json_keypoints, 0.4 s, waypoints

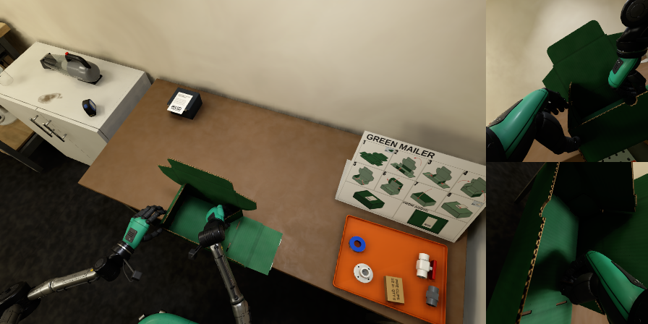R 625 -130 18, 24 -37 -90, 60 78 -17, 0, tips 13 36 124, 20 50 123, 4 49 125, -12 49 121, -28 51 109. L 549 80 90, 64 -24 -73, -75 5 -66, 60, tips 15 -8 124, 19 -83 125, 4 -83 125, -12 -83 122, -27 -86 109. Base. Camera 385 -350 1027, 44 20 -87, 30 -95 -7
{"right": {"points": [596.2, -84.8, 125.6, 618.6, -137.4, 19.5, 630.5, -121.7, 16.2], "thumb": [12.6, 35.8, 124.1], "index": [19.7, 50.2, 123.0], "middle": [4.3, 49.0, 124.7], "ring": [-12.3, 48.8, 121.3], "little": [-27.8, 51.2, 109.2]}, "left": {"points": [472.6, 108.8, 178.4, 519.0, 82.3, 63.7, 578.9, 77.9, 117.1], "thumb": [15.2, -7.6, 124.1], "index": [19.1, -82.9, 125.2], "middle": [3.8, -82.9, 125.0], "ring": [-12.3, -83.1, 121.6], "little": [-27.4, -85.7, 109.3]}, "base": [0.0, 0.0, 0.000]}

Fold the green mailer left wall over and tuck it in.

{"right": {"points": [596.2, -87.1, 110.5, 616.2, -140.3, 4.4, 628.0, -124.7, 0.6], "thumb": [16.0, 49.2, 119.9], "index": [20.0, 48.5, 122.8], "middle": [4.5, 47.0, 123.7], "ring": [-12.3, 48.6, 121.2], "little": [-27.8, 51.0, 109.1]}, "left": {"points": [492.3, 100.0, 184.8, 525.4, 78.0, 67.0, 574.8, 55.0, 103.3], "thumb": [14.8, -13.7, 125.1], "index": [21.7, -82.5, 125.4], "ring": [-12.3, -83.5, 121.6], "little": [-27.4, -85.8, 109.3]}, "base": [0.0, -0.1, 0.000]}
